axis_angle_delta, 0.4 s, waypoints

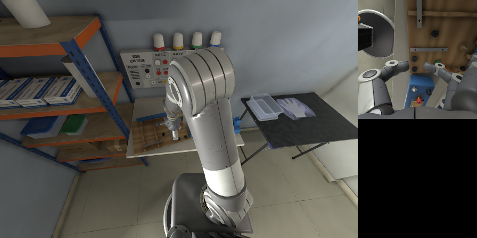R 463 206 960, 4 2 -100, 96 29 4, 31, tips 0 -31 157, 30 124 157, 0 24 160, -30 121 160. Base. Camera 15 158 1683, 61 1 -79, 2 -100 0

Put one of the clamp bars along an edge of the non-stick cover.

position: -2.2 7.4 -0.3; rotation: -0.10 0.00 1.00 1.8; gripper: 2.4; thumb: 0.0 0.5 0.1; index: 0.0 0.1 0.0; middle: 0.0 -0.1 0.0; ring: 0.0 0.4 -0.3
base: 0.0 0.0 0.0
